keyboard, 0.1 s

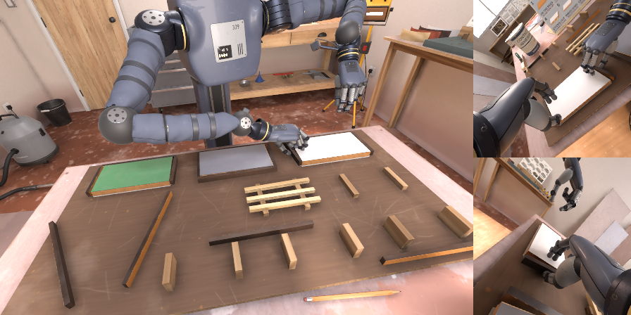R 167 446 582, 42 90 6, 90 -43 13, 30, tips 15 24 124, 24 69 125, 7 70 125, -10 40 66, -22 39 59. L 324 339 670, -1 100 0, 2 0 100, 31, tips 15 -24 124, 24 -70 125, 6 -70 125, -10 -40 66, -21 -39 60. Base. Camera 482, -4 63 78, 100 6 0

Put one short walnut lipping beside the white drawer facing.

R> d1
